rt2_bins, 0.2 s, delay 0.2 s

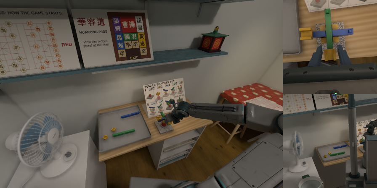R 505 -16 138, 38 16 -91, 38 -93 0, 38. Base. Camera 10 155 745, 80 5 -60, 6 -100 0

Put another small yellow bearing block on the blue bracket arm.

0 128 137 146 128 128 133 166 128 128 128
